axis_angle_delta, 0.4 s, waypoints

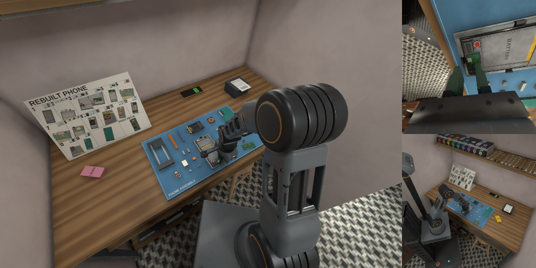R 383 134 42, 0 0 -100, 76 65 0, 26. Base. Head 10 53. Camera 13 179 696, 60 10 -80, 17 -99 0

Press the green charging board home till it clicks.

position: -0.2 0.0 -1.0; rotation: -0.25 0.97 0.08 0.2
base: 0.0 0.0 0.0
head: -0.3 -0.1
